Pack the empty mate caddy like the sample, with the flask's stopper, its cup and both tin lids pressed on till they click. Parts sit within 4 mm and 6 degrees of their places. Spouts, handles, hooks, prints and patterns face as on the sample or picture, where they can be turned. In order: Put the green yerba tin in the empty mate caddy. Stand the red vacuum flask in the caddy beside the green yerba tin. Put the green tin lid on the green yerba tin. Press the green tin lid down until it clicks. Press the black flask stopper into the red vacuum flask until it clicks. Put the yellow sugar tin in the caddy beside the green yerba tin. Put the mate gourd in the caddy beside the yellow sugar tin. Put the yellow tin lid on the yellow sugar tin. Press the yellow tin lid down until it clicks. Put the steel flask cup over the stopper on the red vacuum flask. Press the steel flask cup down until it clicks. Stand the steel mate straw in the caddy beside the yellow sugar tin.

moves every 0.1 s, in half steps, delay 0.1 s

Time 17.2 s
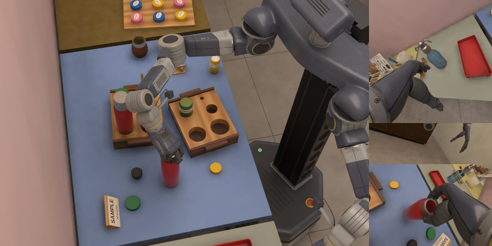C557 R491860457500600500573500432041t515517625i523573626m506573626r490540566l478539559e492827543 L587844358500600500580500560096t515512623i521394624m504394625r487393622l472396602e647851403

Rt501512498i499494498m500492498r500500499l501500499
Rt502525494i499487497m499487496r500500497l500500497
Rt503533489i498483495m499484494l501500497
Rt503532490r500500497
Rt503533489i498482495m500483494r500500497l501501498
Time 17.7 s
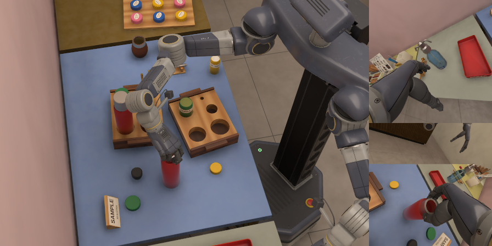C557 R491860457500600500573500432036t515520624i524571625m506572625r490540563l479540557e492827543 L587844358500600500580500560096t515512623i521394624m504394625r487393622l472396602e647851403

R502490504t503532490l500500498
R505480510498498500500r500500497l500500498
R510466523498496500500l500500498e497484516
R517452539500494500500r500501497l500501498e496478524
R526440558500492500500e495476536
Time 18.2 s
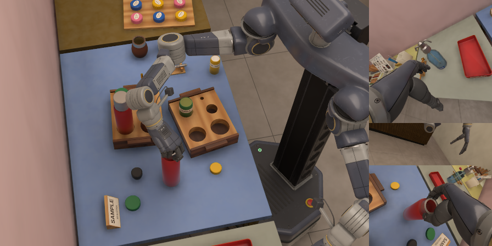C557 R492856459500600499574500433036t515520624i524571625m507572625r490540559l479540554e492825545 L587844357500600500580500560096t515512623i521394624m504394625r487393622l472396602e647851403

R531434574500490500500e498480552
R536440586500490500500r500501499l500501498e501486562
R543448589500490498500e503490562
R549464591500490498500e507500564
R553474588502490498500r499501499e511508567
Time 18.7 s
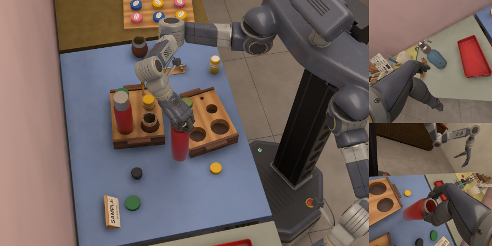C557 R501841479500600499579500439036t515520624i524571625m507572625r490541557l478542551e492821560 L587844358500600500580500560096t515512623i521394624m504394625r487393622l472396602e647852403

R556490584502492500500e515514567 L500498502
R554502576500494500500e517520561
R542510555500494498500e513522541
R526514532e510520523
R513516513e505514508
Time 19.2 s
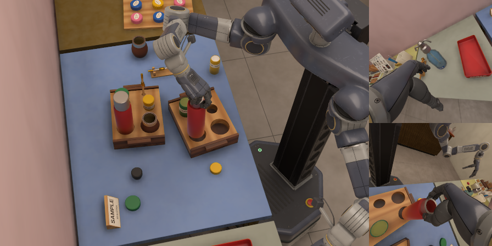C557 R514839499499600499584500445036t515520624i524571625m507572625r490542556l478542551e495825577 L587844358500600500580500560096t515512623i521394624m504394625r487393622l472396602e647852403

R504518504e502512502
R502512500e500508498
hold
hold
hold
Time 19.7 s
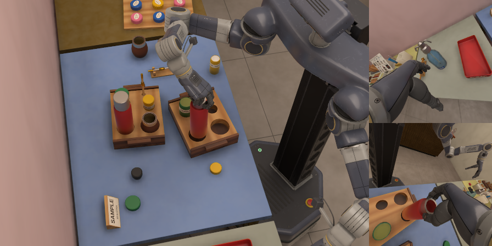C557 R516843500500600500584500445036t515520624i524571625m507572625r490542556l478542551e496828579 L587844358500600500580500560096t515512623i521394624m504394625r487393622l472396602e647851403

R502508502502500502500
R502520502
R502524502
R502520502500500502500
R502510502
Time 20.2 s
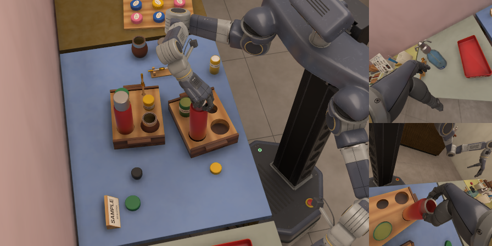C557 R516847500499600501584501445036t515520624i524571625m507572625r490542556l478542551e497830579 L587844358500600500580500560096t515512623i521394624m504394625r487393622l472396602e647851403

hold
hold
R500506502
R500514502
R502524502e504512506
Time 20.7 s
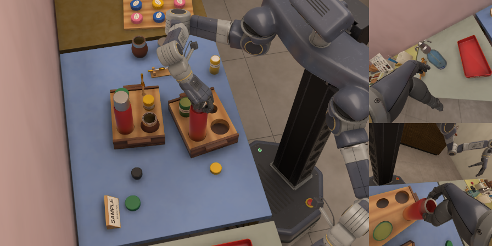C557 R516849500499600501584502445036t515520624i524571625m507572625r490542556l478542551e497831579 L587844358500600500580500560096t515512623i521394624m504394625r487393622l472396602e647851403

R502528502e504512506
R502524502
R500518502
hold
R502500502
